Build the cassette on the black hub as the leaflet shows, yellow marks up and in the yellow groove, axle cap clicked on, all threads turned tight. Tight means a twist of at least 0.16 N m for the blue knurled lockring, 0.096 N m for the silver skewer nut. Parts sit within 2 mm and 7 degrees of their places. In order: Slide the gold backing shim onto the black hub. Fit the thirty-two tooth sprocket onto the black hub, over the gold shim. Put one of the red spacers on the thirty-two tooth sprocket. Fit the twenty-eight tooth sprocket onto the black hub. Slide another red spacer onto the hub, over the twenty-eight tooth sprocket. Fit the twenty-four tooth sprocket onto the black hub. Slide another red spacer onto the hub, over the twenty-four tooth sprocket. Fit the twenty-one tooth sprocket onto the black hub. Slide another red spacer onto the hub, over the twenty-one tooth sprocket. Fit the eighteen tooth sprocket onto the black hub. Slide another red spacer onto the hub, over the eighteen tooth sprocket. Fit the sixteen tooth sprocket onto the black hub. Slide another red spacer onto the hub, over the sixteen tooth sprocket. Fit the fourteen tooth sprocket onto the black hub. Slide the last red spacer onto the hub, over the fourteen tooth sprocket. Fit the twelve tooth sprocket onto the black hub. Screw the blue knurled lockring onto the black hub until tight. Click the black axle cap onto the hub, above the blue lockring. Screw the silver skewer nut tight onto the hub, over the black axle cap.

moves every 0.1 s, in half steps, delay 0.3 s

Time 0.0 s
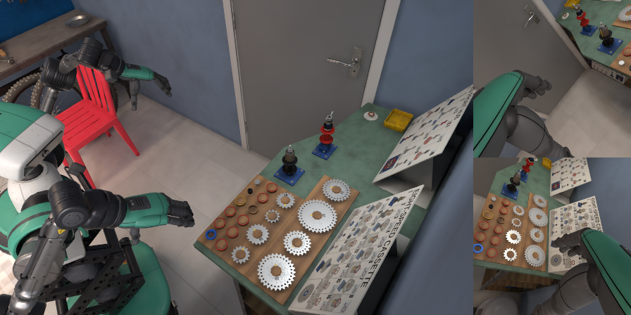C548 R443648337500600499586500550096t515488623i521606624m504606625r487607622l472604602e373660294 L418649452500600500414500450096t515512623i521394624m504394625r487393622l472396602e335638485

hold
B501500498
B504502495
B509504489
R502500502 B514505483
B519506477
B524508472
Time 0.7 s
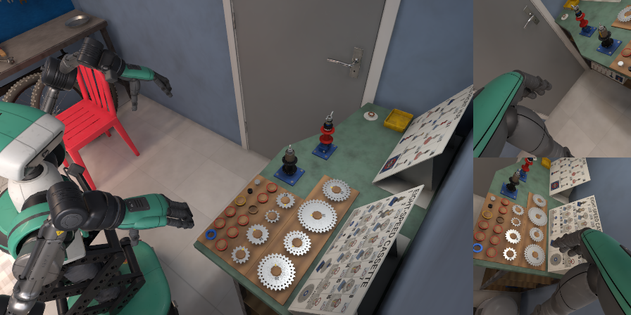C548 R443648336500600499587500549096t515488623i521606624m504606625r487607622l472604602e372660295 L419648451500600501413500451096t515512623i521394624m504394625r487393622l472396602e336638485

B528509467
B531510462
B534511458
B538512454
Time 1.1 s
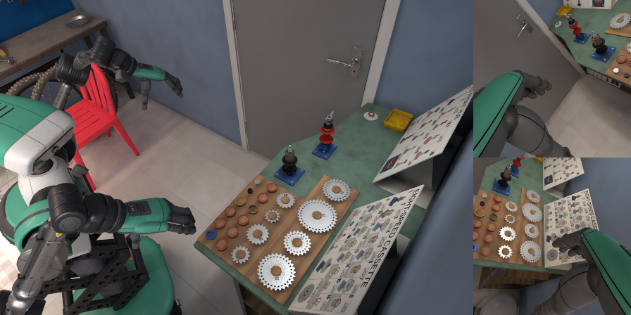C548 R444648334500600499590500543096t515488623i521606624m504606625r487607622l472604602e371660297 L429649450500600500410500457096t515512623i521394624m504394625r487393622l472396602e346638489

B540513451
L502500500 B542514448
B544514447
B546514446
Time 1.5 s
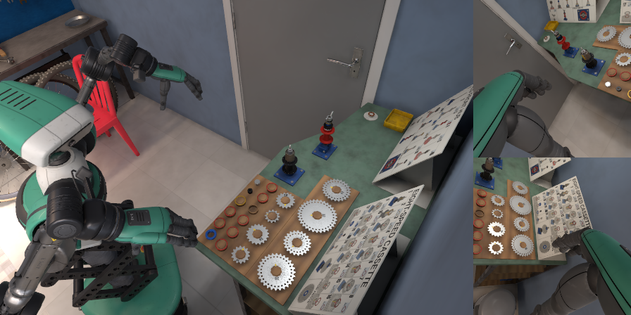C548 R446648328500600499595500532096t515488623i521606624m504606625r487607622l472604602e369660300 L445648446500600500405500468096t515512623i521394624m504394625r487393622l472396602e367638494

B546514445
B545514445
B545514446
B544514447
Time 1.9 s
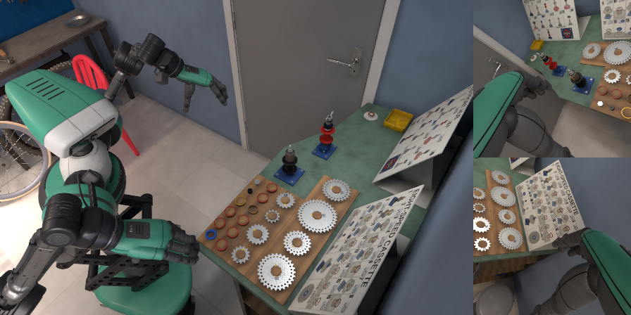C548 R448648322500600499599500517096t515488623i521606624m504606625r487607622l472604602e367660305 L465649438500600500401500483096t515512623i521394624m504394625r487393622l472396602e394638498

B542514448
B540513451
B538512455
B534511459
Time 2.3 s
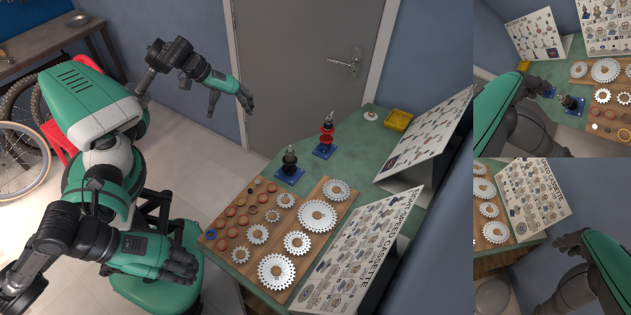C548 R448648315500600499600500501096t515488623i521606624m504606625r487607622l472604602e366660311 L483649427500600500400500499096t515512623i521394624m504394625r487393622l472396602e423638497

B530510463
B527509467
B523508472
B518507478
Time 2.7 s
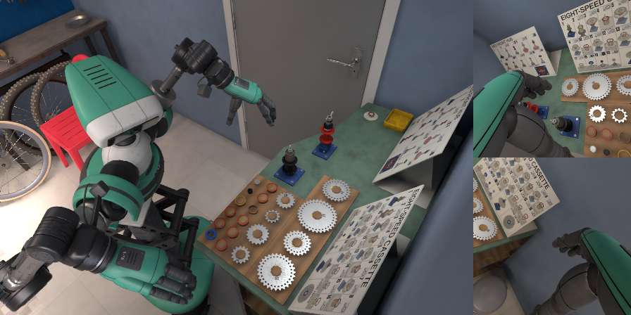C548 R448648309499600499599500489096t515488623i521606624m504606625r487607622l472604602e366660316 L497649415500600500401500511096t515512623i521394624m504394625r487393622l472396602e446638492

B513505484
B509503489
hold
hold
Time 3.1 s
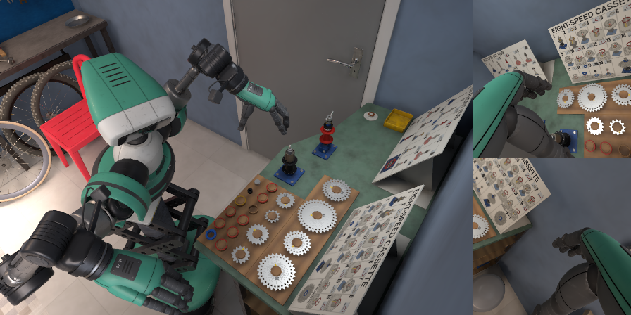C548 R447648305499600499598500481096t515488623i521606624m504606625r487607622l472604602e366660319 L504649408500600500402500519096t515512623i521394624m504394625r487393622l472396602e461638488

hold
hold
hold
hold
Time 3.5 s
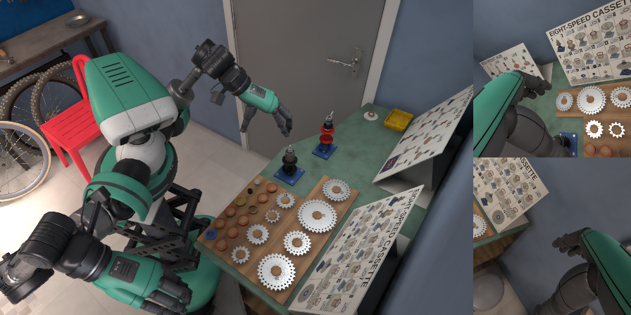C548 R447648305499600499598500480096t515488623i521606624m504606625r487607622l472604602e366660320 L505649407500600500402500520096t515512623i521394624m504394625r487393622l472396602e464638487

hold
hold
hold
R500502500
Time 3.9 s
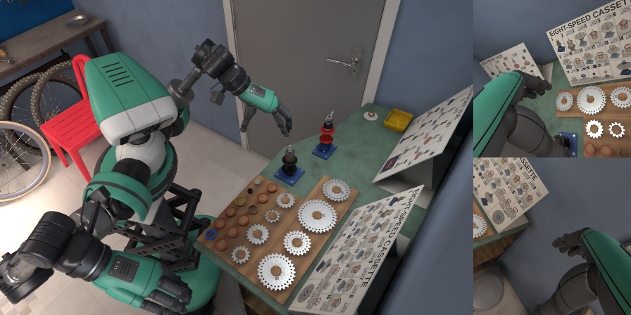C548 R446648305500600499598500480096t515488623i521606624m504606625r487607622l472604602e366660320 L505649407500600500402500520096t515512623i521394624m504394625r487393622l472396602e464638487

R503512496504500499500
R507524495509498497500
R513538494513496496500e505538483
R523552498517492495500e510550477
R536562506521488493500e519562473
R549568522521484493500e531570471
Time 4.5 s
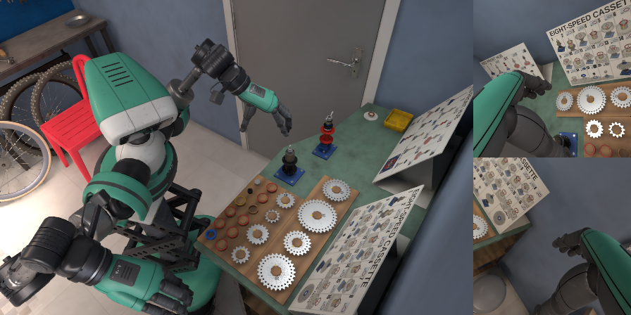C548 R447650304501600502598500480096t515488623i521606624m504606625r487607622l472604602e366662318 L504649407500600500402500520096t515512623i521394624m504394625r487393622l472396602e464638487

R564570543521480493500e545578471
R580566568521474493500e563576474
R591554596519466493500e583570477
R595542625515460492500e598560486
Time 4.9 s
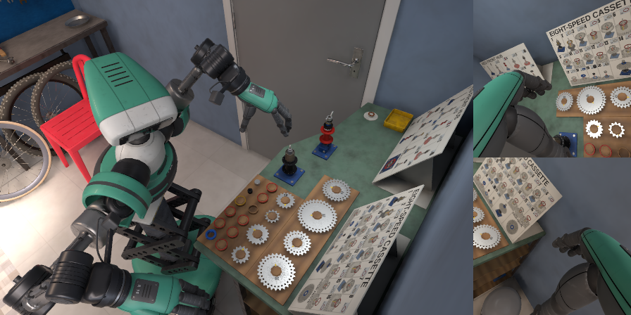C548 R454663306504599516599498488096t515488623i521606624m504606625r487607622l472604602e370674313 L504649407500600500402500520096t515512623i521394624m504394625r487393622l472396602e464638487

R592524653512456492500e610540496
R579512680503454492500e617524505
R565500695497452491500e619508516
R543490704491450490500e617484528
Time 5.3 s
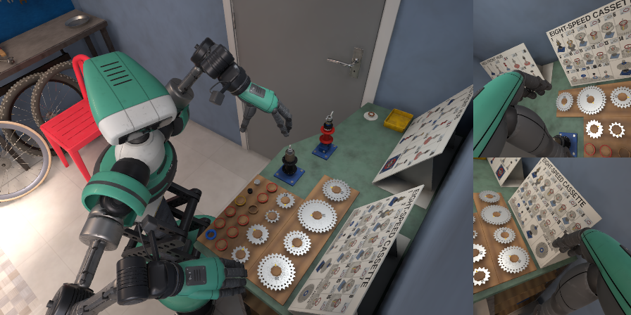C548 R472674324504595530599493510096t515488623i521606624m504606625r487607622l472604602e386689308 L504648407500600500402500520096t515512623i521394624m504394625r487393622l472396602e464637487

R517490704486452489500e607470536
R494496694481456491500e595462540
R481502675479460490500e582454544
R473508650479466490500e566450543
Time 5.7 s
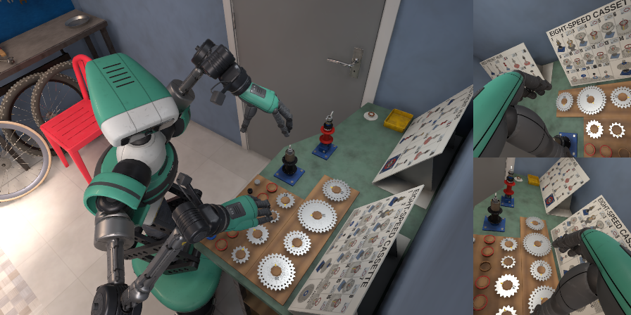C548 R485676357498595531592489539096t515488623i521606624m504606625r487607622l472604602e411691312 L505649407500600500402500520096t515512623i521394624m504394625r487393622l472396602e464638487

R467512624479472492500e552452541
R467516598481476493500e542458540
R472514572485482493500e529468531
R480512547490488496500e517476521
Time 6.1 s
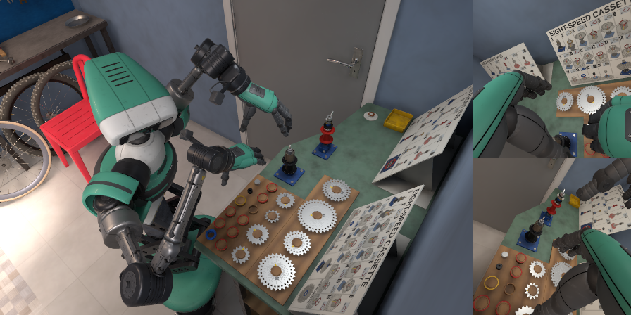C548 R483676399497599513572493569096t515488623i521606624m504606625r487607622l472604602e430681321 L505649407500600500402500520096t515512623i521394624m504394625r487393622l472396602e464638487

R488506522494494499500
R495504507498498500500
R500498500
hold
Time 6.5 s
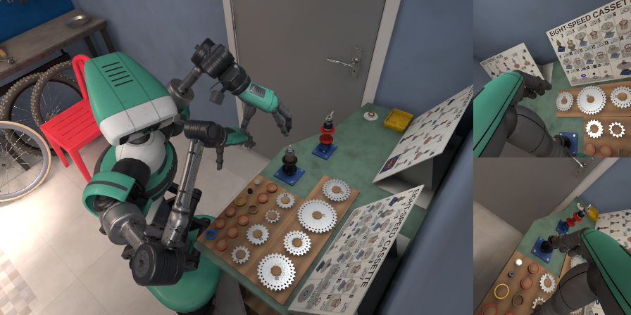C548 R478679414500600501563499578096t515488623i521606624m504606625r487607622l472604602e436674328 L504648407500600500402500520096t515512623i521394624m504394625r487393622l472396602e464638487

hold
hold
Rr500497501
Ri501500500m501500500r500476499l501488505
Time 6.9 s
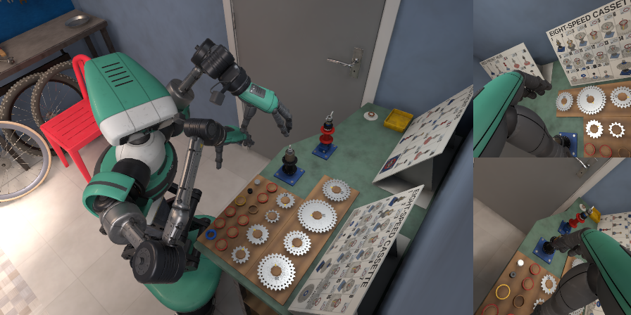C548 R477680416500600500561500579096t515488623i521606624m504606625r487607622l472604602e437673328 L504649407500600500402500520096t515512623i521394624m504394625r487393622l472396602e464638487

Ri502500500m502500500r501442481l505457504
Ri502500500r502440455l507437480
Rr502462451l505450456
Rl503478458
Rr501499489
